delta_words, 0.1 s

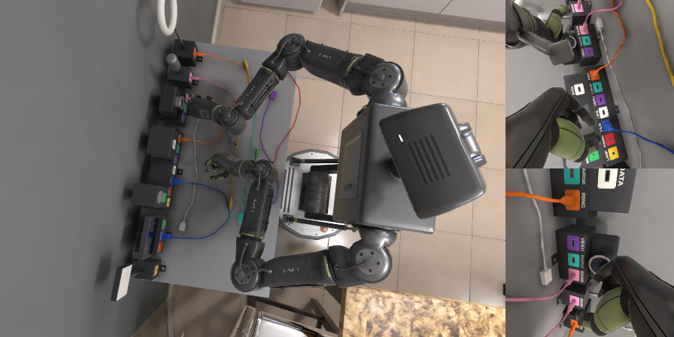R -179 1032 397, -12 62 77, -99 1 -16, 20, tips 15 22 124, 15 71 125, 6 44 74, -10 40 66, -21 39 59. L -139 1017 127, -69 59 -42, 52 0 -86, 7, tips 15 -31 124, 15 -63 125, 6 -44 74, -10 -40 66, -21 -39 60. Base. Camera 1131, 0 99 14, 100 -1 0

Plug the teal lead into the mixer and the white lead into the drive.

R left 13 down 18 near 7 tipaway 1 cw 8 open 1t500499501i500501500m500500499r500501500l500500500 L right 19 down 3 near 28 tipnear 1 ccw 9 close 1t500500500i500500500m500500500r500500500l500500500 B500500500
